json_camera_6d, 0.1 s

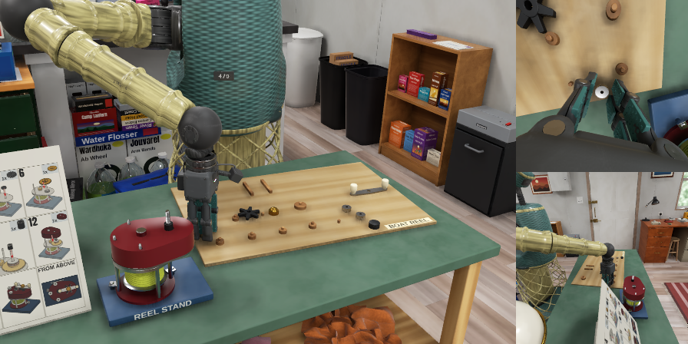R -119 121 1153, -2 91 42, -18 41 -89, 29. Camera 631, 2 -91 -42
{"arm": {"position": [-0.119, 0.121, 1.153], "rotation": [0.983, 0.093, -0.156, -0.180, 0.415, -0.892], "gripper": 0.029}}

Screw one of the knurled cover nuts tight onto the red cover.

{"arm": {"position": [-0.120, 0.123, 1.154], "rotation": [0.984, 0.085, -0.159, -0.180, 0.413, -0.893], "gripper": 0.029}}
